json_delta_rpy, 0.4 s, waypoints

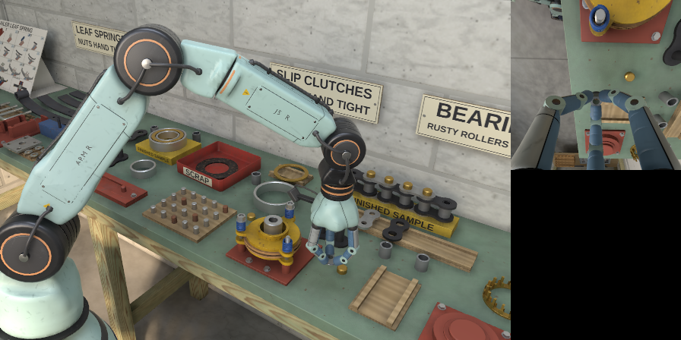R 334 -389 104, 0 -1 -100, 88 -48 0, 12, tips 0 -13 146, 12 7 146, -13 7 146. Base. Camera -337 -685 707, 71 51 -49, 59 -81 0

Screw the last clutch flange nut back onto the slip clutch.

{"arm": {"position": {"x": 0.1, "y": 16.0, "z": 33.9}, "rotation": {"roll": 0.5, "pitch": 0.0, "yaw": 51.0}, "grip": 0.00, "thumb": {"thumb_x": 0.0, "thumb_y": 12.4, "thumb_z": -6.4}, "index": {"index_x": -15.9, "index_y": -8.9, "index_z": -9.8}, "middle": {"middle_x": 14.4, "middle_y": -8.0, "middle_z": -8.5}}}
